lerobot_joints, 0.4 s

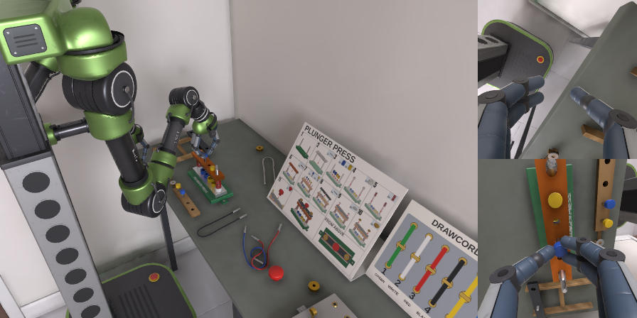R joints -40 3 124 -23 -98 -149, 408 4 915, -7 -1 -100, -100 0 7, 7, tips 0 -11 144, 12 12 146, -12 13 146. L joints -1 -51 141 -20 -54 -148, 218 249 810, 0 0 -100, 91 41 0, 33, tips 0 26 146, 12 -25 146, -12 -25 146. Torso joints 594. Base. Camera -43 -1072 1679, 39 72 -57, 87 -50 -4
{"right_j1.pos": -39.6, "right_j2.pos": 3.5, "right_j3.pos": 124.1, "right_j4.pos": -22.6, "right_j5.pos": -98.0, "right_j6.pos": -149.5, "right_grip.pos": 5, "right_thumb_x.pos": 0.0, "right_thumb_y.pos": -11.1, "right_thumb_z.pos": 144.0, "right_index_x.pos": 11.5, "right_index_y.pos": 12.5, "right_index_z.pos": 145.7, "right_middle_x.pos": -11.5, "right_middle_y.pos": 12.7, "right_middle_z.pos": 145.6, "left_j1.pos": -1.3, "left_j2.pos": -51.3, "left_j3.pos": 141.2, "left_j4.pos": -19.9, "left_j5.pos": -54.3, "left_j6.pos": -148.3, "left_grip.pos": 26, "left_thumb_x.pos": 0.0, "left_thumb_y.pos": 25.7, "left_thumb_z.pos": 145.6, "left_index_x.pos": 11.5, "left_index_y.pos": -24.6, "left_index_z.pos": 146.2, "left_middle_x.pos": -11.5, "left_middle_y.pos": -24.5, "left_middle_z.pos": 146.2, "t1.pos": 594.0, "forward.pos": 0.0, "left.pos": 0.0, "turn_left.pos": 0.0}

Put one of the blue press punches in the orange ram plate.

{"right_j1.pos": -39.6, "right_j2.pos": 1.8, "right_j3.pos": 122.4, "right_j4.pos": -22.4, "right_j5.pos": -94.8, "right_j6.pos": -148.2, "right_grip.pos": 0, "right_thumb_x.pos": 0.0, "right_thumb_y.pos": 1.0, "right_thumb_z.pos": 138.9, "right_index_x.pos": 11.5, "right_index_y.pos": 1.6, "right_index_z.pos": 141.6, "right_middle_x.pos": -11.5, "right_middle_y.pos": 0.9, "right_middle_z.pos": 140.8, "left_j1.pos": -1.3, "left_j2.pos": -51.3, "left_j3.pos": 141.1, "left_j4.pos": -19.9, "left_j5.pos": -54.3, "left_j6.pos": -148.3, "left_grip.pos": 26, "left_thumb_x.pos": 0.0, "left_thumb_y.pos": 25.7, "left_thumb_z.pos": 145.6, "left_index_x.pos": 11.5, "left_index_y.pos": -24.7, "left_index_z.pos": 146.1, "left_middle_x.pos": -11.5, "left_middle_y.pos": -24.6, "left_middle_z.pos": 146.2, "t1.pos": 594.0, "forward.pos": 0.1, "left.pos": 0.0, "turn_left.pos": 0.0}
